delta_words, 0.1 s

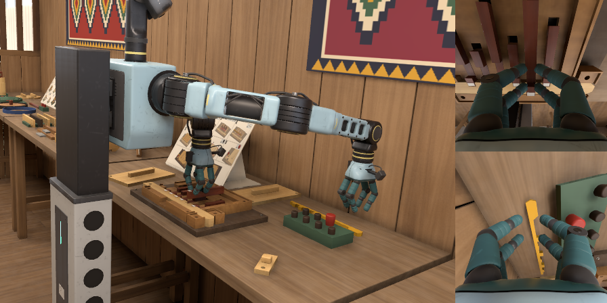R 406 427 1307, 0 100 0, -91 0 -42, 25, tips 19 -21 131, 19 21 131, -19 20 131, -19 -21 131. L -63 434 1388, -1 100 0, 60 0 -80, 9, tips 19 12 129, 19 -13 130, -19 -13 131, -19 12 130. Base. Camera 1313, 1 22 98, 100 -6 0

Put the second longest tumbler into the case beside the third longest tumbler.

R right 0 open 2t500497500i500503500m500503500r500498500 L left 1 down 1 tipaway 2 tipleft 1 close 9t500475485i500540469m500540468r500462471 B500500500
